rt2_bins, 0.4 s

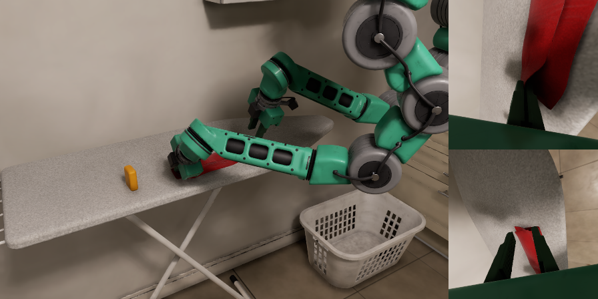R 368 129 960, 42 -12 -90, -87 24 -43, 32. L 460 359 895, 70 -19 -69, -67 19 -72, 2. Base. Camera -310 908 1453, 64 -61 -47, -69 -72 0

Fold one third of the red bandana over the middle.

0 128 128 128 128 128 128 177 129 128 130 129 132 128 255 128 128 128
